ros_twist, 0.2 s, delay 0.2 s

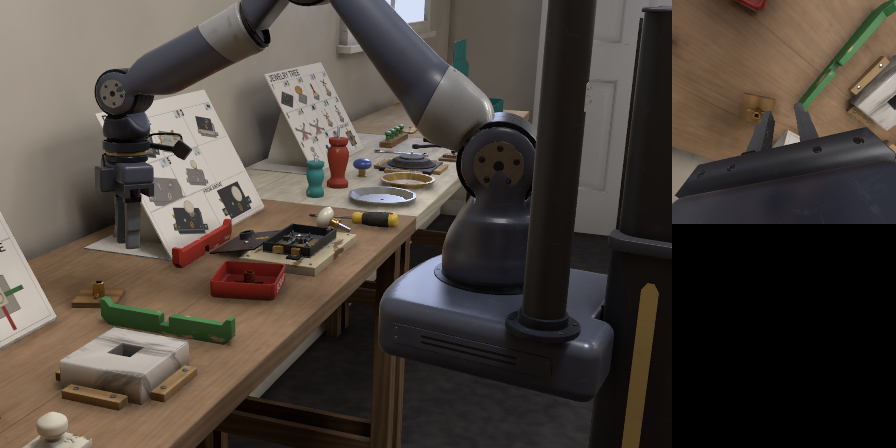R 586 179 879, -2 6 -100, -88 47 4, 31. Base. Camera -315 1121 1266, 47 -84 -27, -87 -50 2

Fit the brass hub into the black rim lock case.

twist: {linear: {x: 0.069, y: 0.058, z: -0.028}, angular: {x: -0.92, y: -0.20, z: 1.19}}
gripper: {position: 0.031}
cmd_vel: {linear: {x: 0.000, y: 0.000}, angular: {z: 0.00}}
